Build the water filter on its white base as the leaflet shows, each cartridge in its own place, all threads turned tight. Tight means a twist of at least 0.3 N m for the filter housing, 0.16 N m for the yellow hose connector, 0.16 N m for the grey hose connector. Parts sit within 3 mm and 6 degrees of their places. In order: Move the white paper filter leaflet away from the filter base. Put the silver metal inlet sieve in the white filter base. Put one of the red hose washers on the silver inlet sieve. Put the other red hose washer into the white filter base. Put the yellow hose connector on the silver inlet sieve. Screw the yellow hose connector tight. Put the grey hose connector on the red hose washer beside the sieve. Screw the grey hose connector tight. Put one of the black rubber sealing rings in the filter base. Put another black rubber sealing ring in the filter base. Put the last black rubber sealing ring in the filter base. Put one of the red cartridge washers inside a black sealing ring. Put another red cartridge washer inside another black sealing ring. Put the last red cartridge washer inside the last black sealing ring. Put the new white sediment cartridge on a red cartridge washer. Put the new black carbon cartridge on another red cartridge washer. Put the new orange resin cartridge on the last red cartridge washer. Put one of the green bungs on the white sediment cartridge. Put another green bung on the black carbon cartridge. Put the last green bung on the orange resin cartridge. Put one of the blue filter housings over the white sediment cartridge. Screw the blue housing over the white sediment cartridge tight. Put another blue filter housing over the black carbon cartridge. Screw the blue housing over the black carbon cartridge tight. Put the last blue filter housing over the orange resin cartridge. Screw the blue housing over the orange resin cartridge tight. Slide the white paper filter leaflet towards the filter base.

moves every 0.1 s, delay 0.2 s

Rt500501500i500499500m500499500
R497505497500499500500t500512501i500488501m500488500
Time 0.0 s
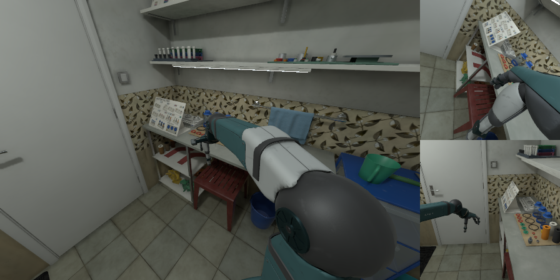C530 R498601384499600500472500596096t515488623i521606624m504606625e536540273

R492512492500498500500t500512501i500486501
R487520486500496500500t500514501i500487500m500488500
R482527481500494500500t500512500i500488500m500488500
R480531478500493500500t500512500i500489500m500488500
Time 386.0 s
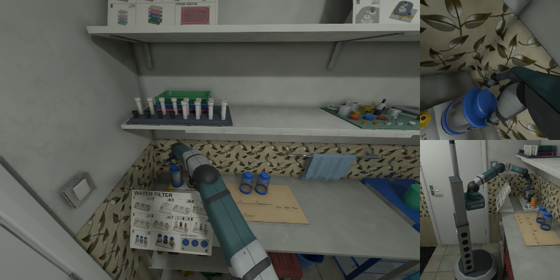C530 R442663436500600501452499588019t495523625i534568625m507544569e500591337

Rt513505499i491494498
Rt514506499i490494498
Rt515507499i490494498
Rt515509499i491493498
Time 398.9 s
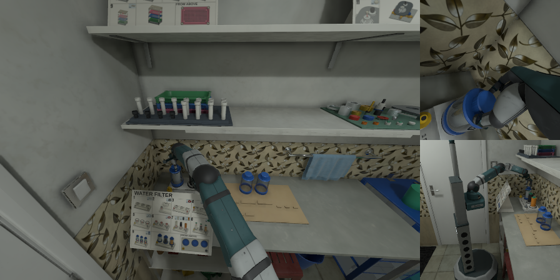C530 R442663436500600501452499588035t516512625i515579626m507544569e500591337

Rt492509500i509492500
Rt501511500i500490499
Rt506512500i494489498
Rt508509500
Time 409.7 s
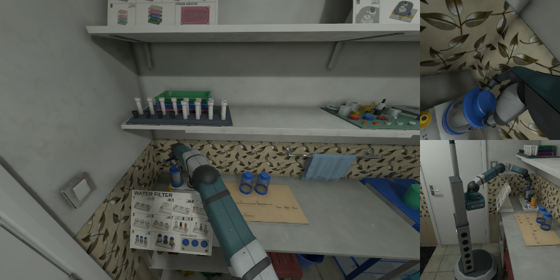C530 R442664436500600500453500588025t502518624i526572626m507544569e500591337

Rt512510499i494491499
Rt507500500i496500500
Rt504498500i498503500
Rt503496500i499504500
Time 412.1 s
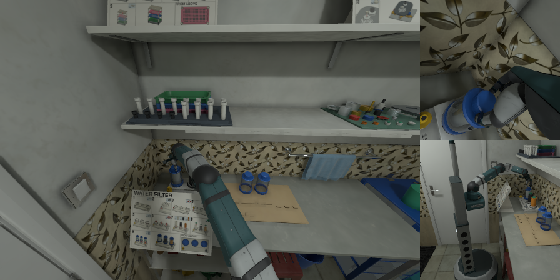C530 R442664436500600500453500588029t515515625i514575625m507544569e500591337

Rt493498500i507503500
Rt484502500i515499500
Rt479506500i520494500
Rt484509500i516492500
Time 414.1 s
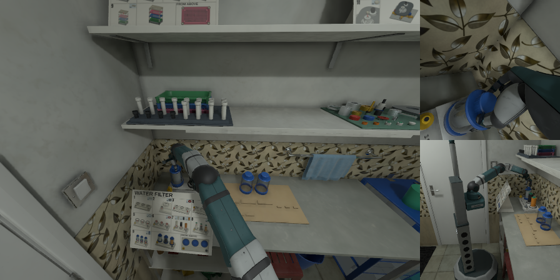C530 R441664436500600500452500588029t512515624i516574626m507544569e500591337

Ri499504500
Rt499498500
Rt498499500i501500500
Ri502500500
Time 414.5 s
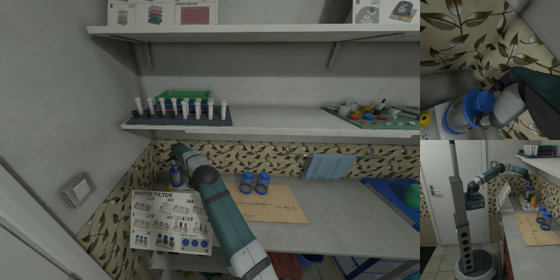C530 R442664436500600500453500588035t517512624i513579626m507544569e500591337

R500501500t500501500i500501500m500500501
R500501500t500501500i501502500m500499504
Rm500499505
R500500500500499499500t499501500
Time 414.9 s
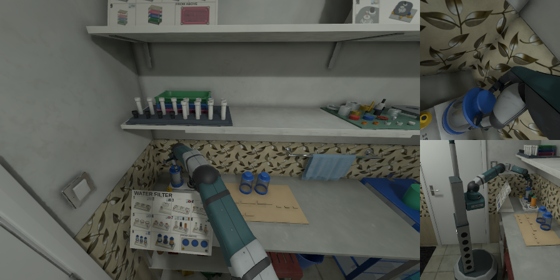C530 R442664436500600500453500588036t516511624i514580626m507544570e500592337

R500499499502495497500
R499499498504490494500
R498499498505487492500
R498500499505487492500
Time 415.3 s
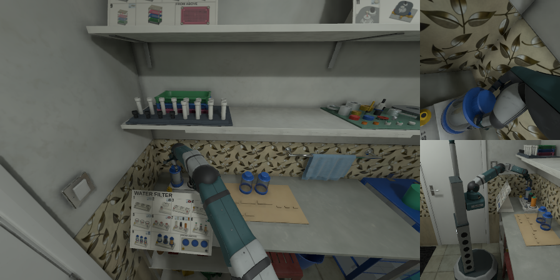C530 R442664436503600502448500586035t515512624i515581626m507543574e500592337

R499501499506487493500
R499500499506488493500
R500499499504492496500
hold
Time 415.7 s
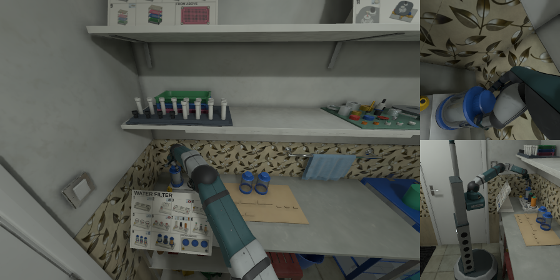C530 R442664436513598512432500574035t515512624i515581626m507543574e499591336

hold
R500500500500500500500t500505500i500495500
hold
Rt500505500i500495500
Rt500499500i500494500
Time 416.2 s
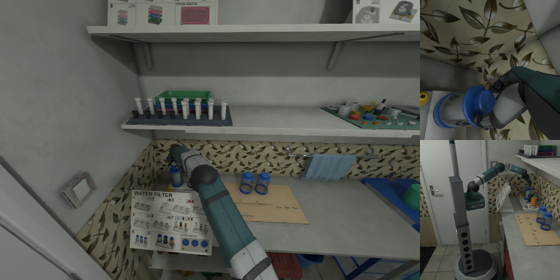C530 R442664436515598515429500570033t515513624i515580626m507543574e499590336

Rt500503500i500495499
Rt501512499i501487498m500500497
Rt501521496i502481495
Rt502522496i503479495m500500497
Rt502523495i503478494m500500497
Rm500500497
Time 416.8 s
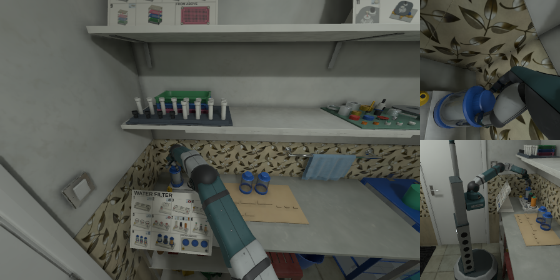C530 R442664436515598515429500570028t515516624i515575625m507544572e499590336

Ri502478495m500500497
Rm500500497
hold
R500499500497505503500m500500497
R501499501494511506500
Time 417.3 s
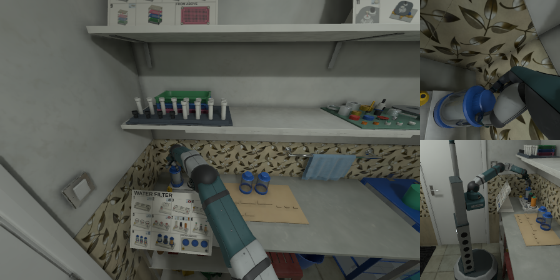C530 R442664436515598515429500570028t515516624i515575625m507544567e499590336

R502499502494513508500
R502499502494514508500t506522496m500501498
R503499502494514508500
R503499502494514508500t510523496
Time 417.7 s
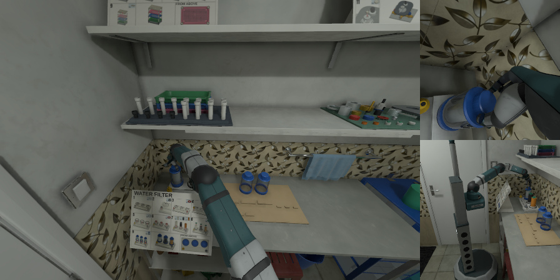C530 R441664436509599508438500579028t511516624i516575625m507544565e499591336

R504499501495514509500
R504499501496515509500t515523496
R504499501496515509500
R506500501496514509500
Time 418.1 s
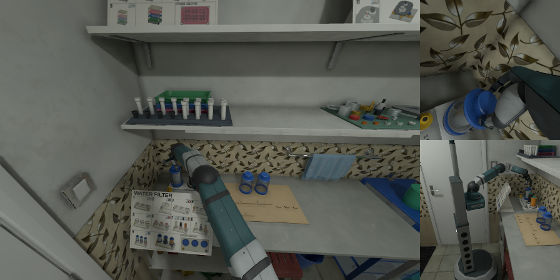C530 R441664436497600499456500590028t506516624i517574626m507545563e500591337

R506500501497514510500t514523496
R506500501497515511500
R506500501498515511500t516523495
R506500501498514511500
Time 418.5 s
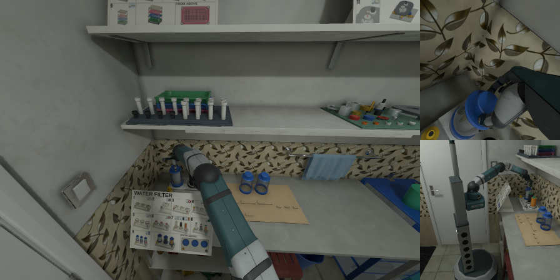C530 R441664436483598496474500597027t508517624i517574626m507545563e501589336

R506500501499509507500
Rt517522495
R505500501500502501500
hold
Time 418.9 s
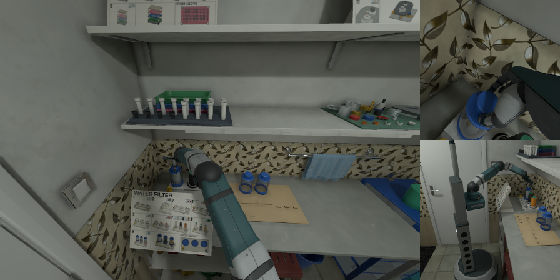C530 R441664436469595497491500600027t509518624i517575626m507545563e502586335

Rt507520496i500478494
hold
R501499500500500500500
hold
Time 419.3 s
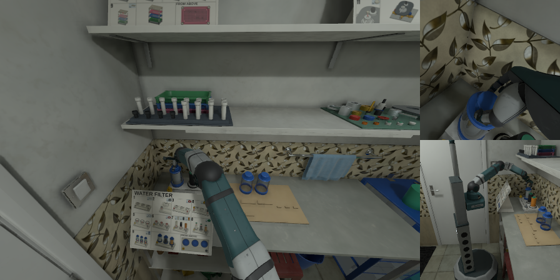C530 R441664436468595498492499600026t518519624i516575626m507545563e503585335

R503500500t503518496
hold
Rt499515497i502481496
Rt500507499i501491499
Rt500499500i500501500
Rt500497500i500502500
Rt500496500i500504500
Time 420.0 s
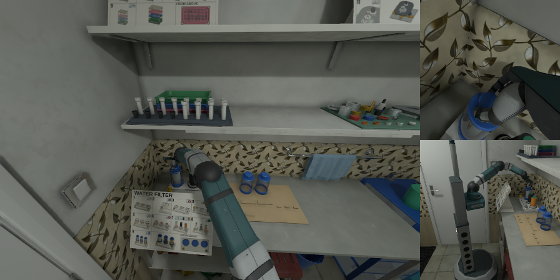C530 R441664436468595498491499600023t523521624i515574626m507545563e502586335

Rt497491500i500507499m500499504
Rt493490500i500507499m500500506
Rt494494500i500504500m500500506
Rt495498500i500501500m500500506
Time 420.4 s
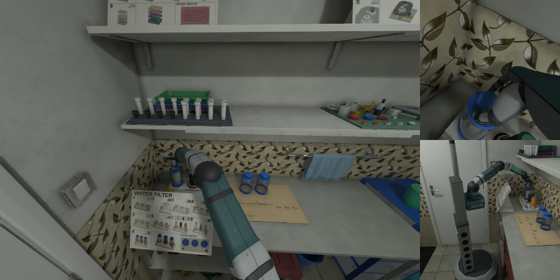C530 R441664436468595498492500600031t523516624i515580625m507544564e502585335

Ri500499500m500499505
Rt499501500
Rm500500502
hold
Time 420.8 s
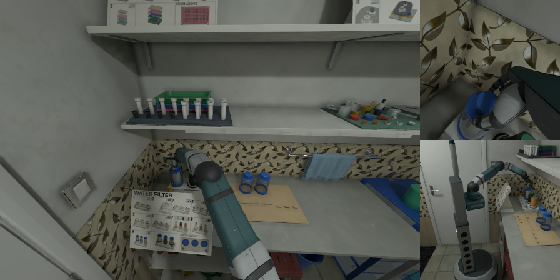C530 R441664436468595498492500600038t516510624i515584625m507544572e502585335

hold
R502491500500501500500
R505480501499501500500
R509476501
R514479500500501500500t499498500i500501500
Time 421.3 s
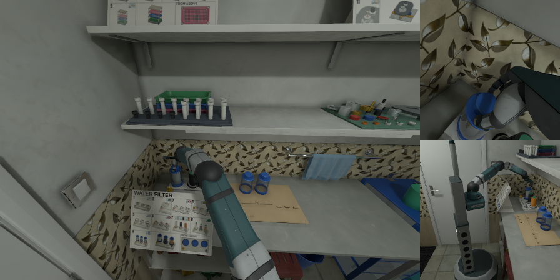C530 R442662436468595498492500600038t516511624i515583625m507544574e503585335

R525484498500502499500
R538489497500503498500
R547493496500504498500
R552496496500504497500
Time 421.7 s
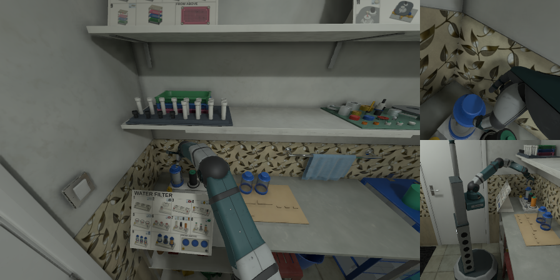C530 R451653436469595499495500600039t515509624i515584625m507544574e507578332

R554498496500503496500
R554499496500503495500
R555500496500502495500
R555500496501502495500
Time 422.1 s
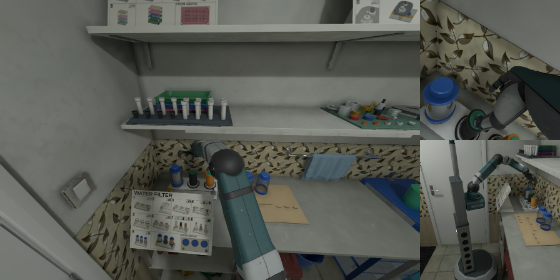C530 R473652434473596501501499600040t515509624i515584625m507544574e516569328

R555501496500502495500
R555501496500502494500
R555501497500502494500
R555501497500502494500
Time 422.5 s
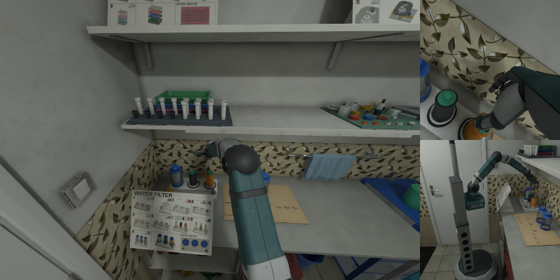C530 R496652432481598503504498600040t515509624i515584625m507544574e524563325

R555502496499502494500
R556501496499503494500
R556501497499503495500
R556502497499503495500
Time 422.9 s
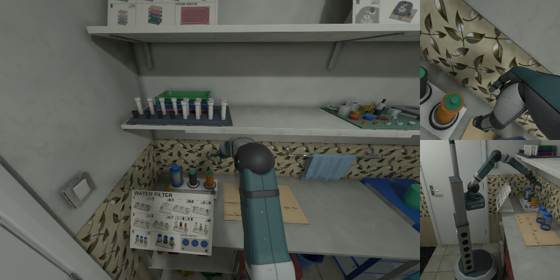C530 R520653431489599503507498600040t515509624i515584625m507544574e532560323

R556502497499504495500
R556502497499505496500
R554502498499505497500
R552503498499505497500
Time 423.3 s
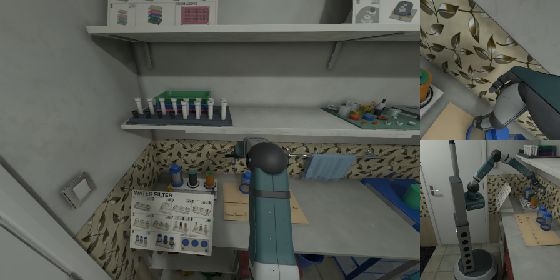C530 R544654429496600502512498599040t515509624i515584625m507544574e540559322

R545506498499505498500
R536509499499504499500
R523512500499503499500
R513515499
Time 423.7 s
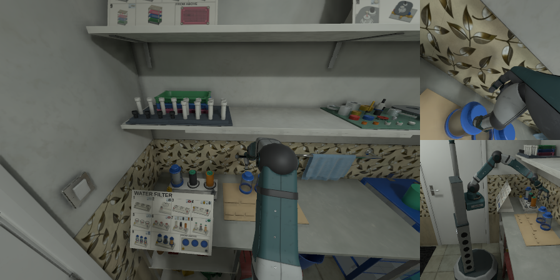C530 R564656429499600501520499598040t515509624i515584625m507544574e547561323

R506511499
hold
R501501500
hold
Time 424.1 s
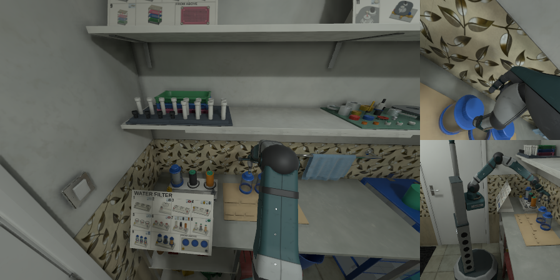C530 R569661429500600500522500598040t515509624i515584625m507544574e550563325

hold
R500508500
R501519500
R501524500
R500523500
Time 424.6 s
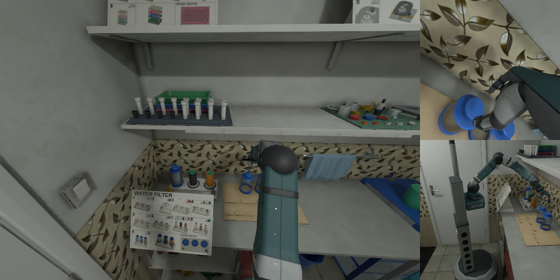C530 R569662429500600500522500598040t515509624i515584625m507544574e550564326

R500517500
R500512499
R500507500
hold
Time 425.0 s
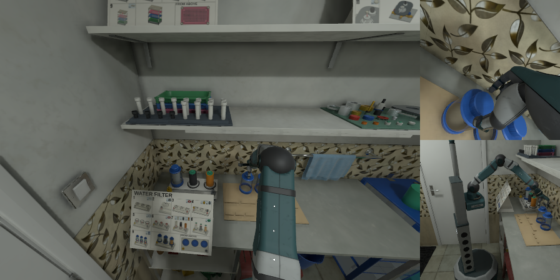C530 R569671429500600500522500598040t515509624i515584625m507544574e551568330

hold
Rt500505500i500494500
hold
Rt500505500i500495500
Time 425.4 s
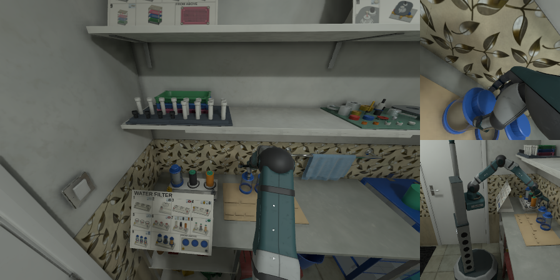C530 R569673429500600500522500598040t515509624i515584625m507544574e551568330

Rt500504500i500495500
Rt500503500i500495500
Rt500504500
Rt501504500i501496500
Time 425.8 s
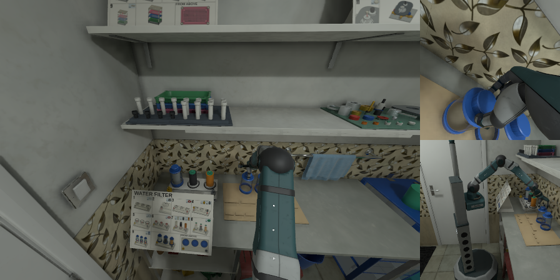C530 R569673429500600500522500598030t515515624i515577625m507544574e551568330

Rt501512499i502489499m500500497
Rt501519497i502481496
Ri502481496m500500497
Rt501521496i502479495m500500497
Rm500500497
Rm500500497
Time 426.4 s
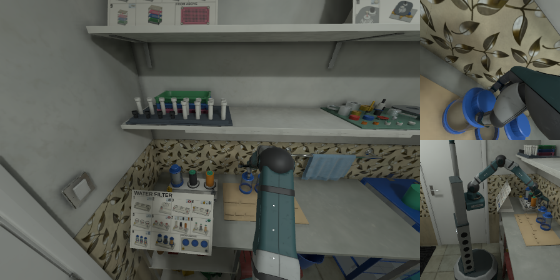C530 R569673429500600500522500598028t515517624i515575625m507544571e551568330

Rm500500497
hold
R500497500m500500497
R500489500
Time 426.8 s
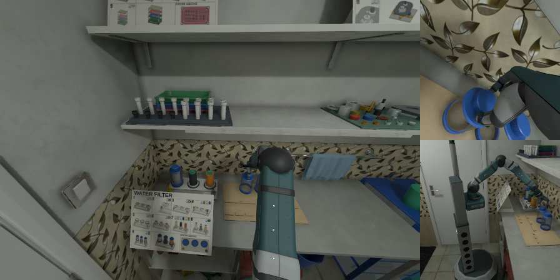C530 R569673429500600500522500598027t515517624i515575625m507544567e551568330

R498479499
R491471497501499500500m500501498
R482469494501497500500
R471468492502495499500
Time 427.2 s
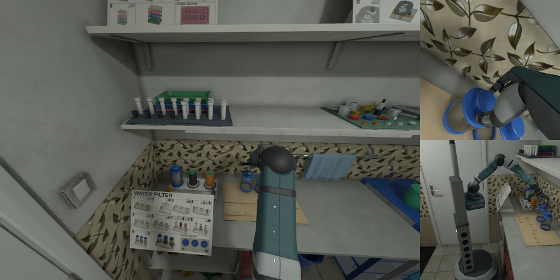C530 R568667428500600500521500598027t515517624i515575625m507544564e550566328

R462469490503494499500
R458470488503493500500
R457471488503493500500
R456472488504492500500
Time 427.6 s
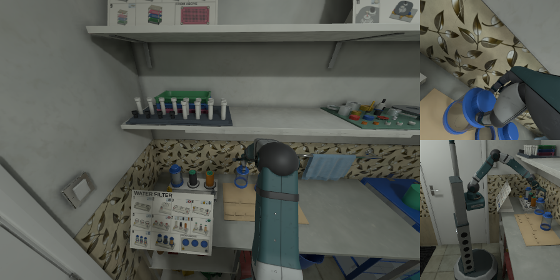C530 R555654425501600504514496599028t515517624i515575625m507545563e545558320

R455473488504492500500
R454474488504492500500
R453475489504491500500
R452477491504491500500
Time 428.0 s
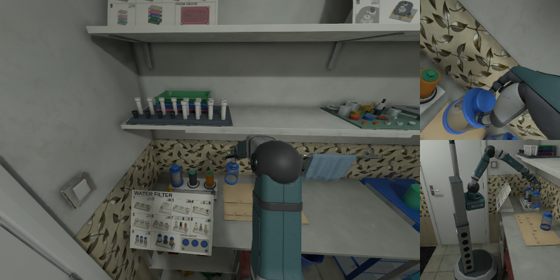C530 R537642419500599511502489599028t515517624i515575625m507545563e539550309

R450480492504491501500
R448484495504491501500
R448488498504490501500
R447493502503490501500
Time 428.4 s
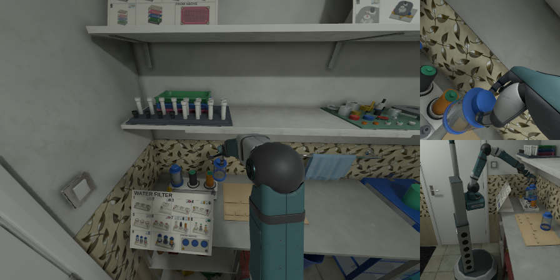C530 R516633416498599517488483598028t515517624i515575625m507545563e534547301

R446498504503491501500
R447502507504491502500
R451504509504492502500
R458506511502494501500
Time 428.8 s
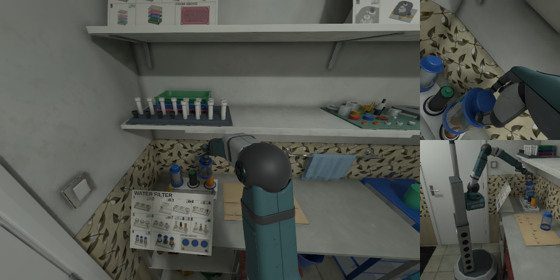C530 R494631417495598521475478594028t515517624i515575625m507545563e529547302

R468507514501496501500
R479507514501498501500
R489505511
R496502506
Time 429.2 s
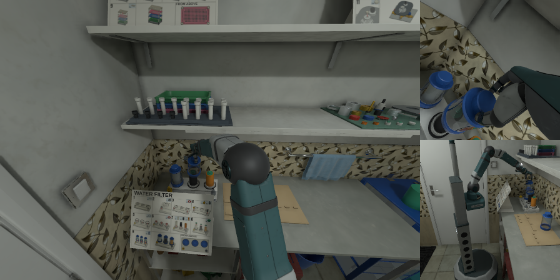C530 R478633423492597523467475591028t515517624i515575625m507545563e523552309

R499500502501500500500
hold
R500499499
hold
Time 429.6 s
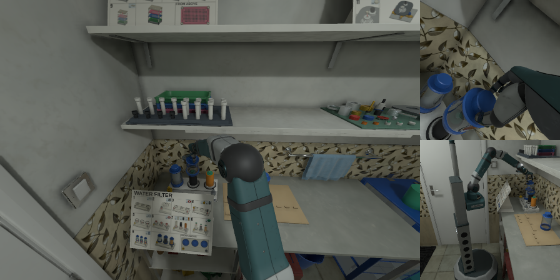C530 R476635425491597524467475591028t515517624i515575625m507545563e521554312

hold
hold
R500499499
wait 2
R499507502500500500500
R498516505498500499500
R496522508495500498500
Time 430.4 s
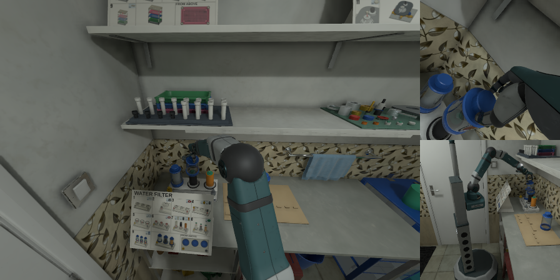C530 R476634425491597524467474591028t515517624i515575625m507545563e521554312

R495523511493500497500
R496524512491500497500
R496524512491500497500
R496523512492500497500
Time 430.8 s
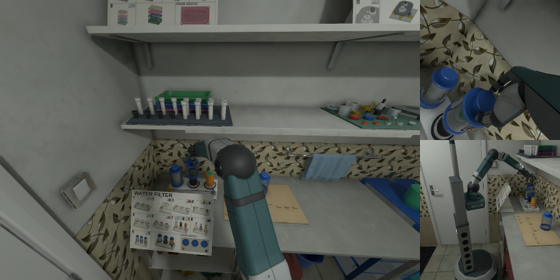C530 R474643428494598517466482592028t515517624i515575625m507545563e519559319

R496521510493500497500
R497518508494500498500
R498516506496500499500
R499514503498500499500
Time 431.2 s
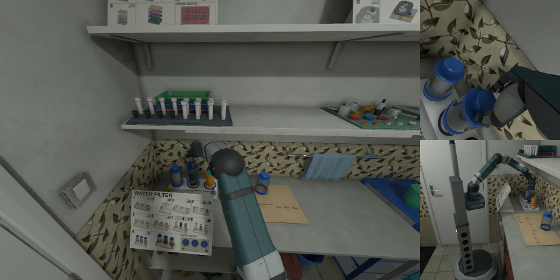C530 R473654432499600504465496594028t515517624i515575625m507545563e515568328

R500512501
R501508500
R501506500
hold
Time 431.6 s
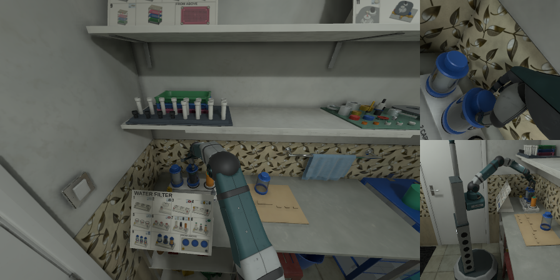C530 R472660434500600500465500594028t515517624i515575625m507545563e514573332

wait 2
Rt501508499i501492499m500500501
Rt500499500i500501500m500500502
Rt499495500i500505500
Rt494497500i505503500m500500503
Rt487500500i514499500
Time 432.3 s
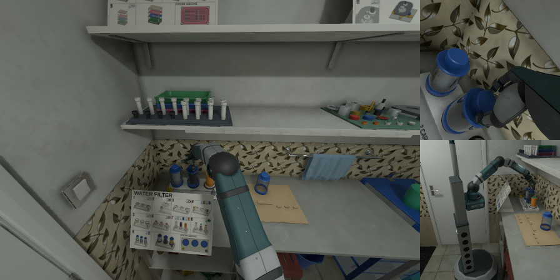C530 R472662434500600500465500594029t514516624i515576625m507545564e514574332

Rt481506500i519494500m500500502
Rt483509499i517491500m500500502
Rt491510499i508491500
Rt500511500i500490499
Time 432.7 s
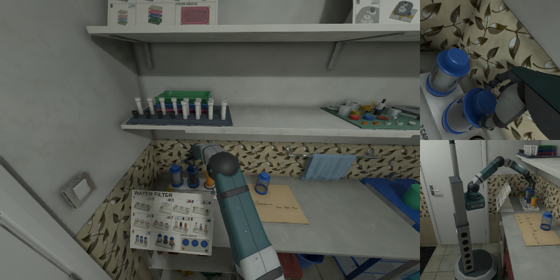C530 R472662434500600500465500594031t501514625i528576625m507545567e514574332

Rt506511501i495490498
Rt508508501i494492498m500500501
Rt509507501
Rt509506501i493493499
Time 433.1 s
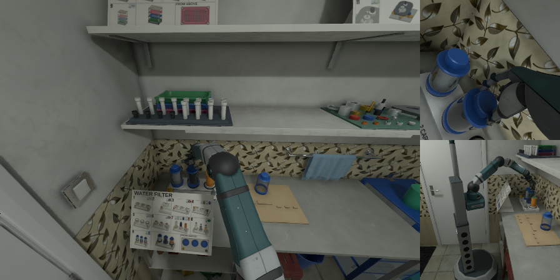C530 R472662434500600500465500594017t493524624i536567625m507545568e514574332

R500500500t511505500i492494498
Rt512504500i490495498
Rt514505499i489495498
Rt515506499i490494498
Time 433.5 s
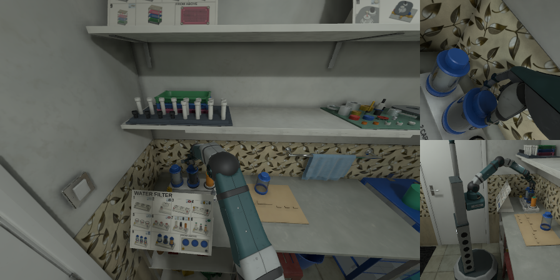C530 R472662434500600500465500594019t496523624i532569626m507545569e514574332

Rt515507499i491493498m500500501
Rt513509499i493491498
Rt507500500i494500500
Rt504498500i497502500
